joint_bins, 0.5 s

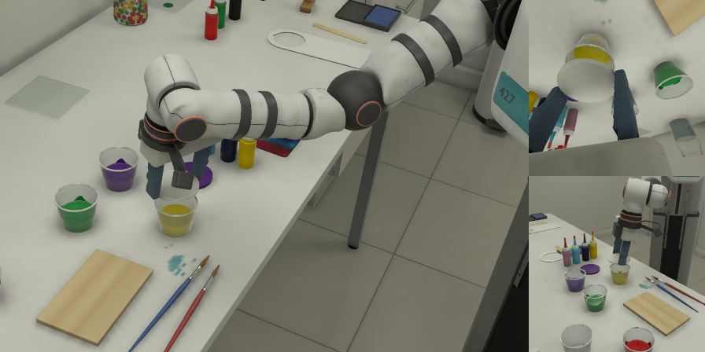R joints 51 -5 50 -13 -98 71, 567 -220 97, 6 -17 -98, 94 35 0, 73. Torso joints 773. Camera 786 664 839, -32 -72 -61, -93 34 9

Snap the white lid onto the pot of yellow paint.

115 118 126 105 147 136 169 128
